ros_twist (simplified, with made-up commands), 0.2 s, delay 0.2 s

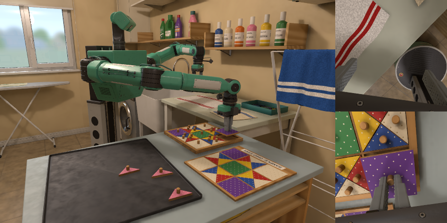R 755 -33 64, 0 -1 -100, 50 87 -1, 11. L 406 412 222, 0 0 -100, 0 -100 0, 110. Base. Camera 1021 -1093 439, -48 84 -26, 87 50 -1

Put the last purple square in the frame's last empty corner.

right_twist: {linear: {x: -0.003, y: -0.011, z: -0.002}, angular: {x: 0.00, y: 0.00, z: 0.00}}
right_gripper: {position: 0.000}
left_twist: {linear: {x: 0.000, y: 0.000, z: 0.000}, angular: {x: 0.00, y: 0.00, z: 0.00}}
left_gripper: {position: 0.110}
cmd_vel: {linear: {x: 0.000, y: 0.000}, angular: {z: 0.00}}
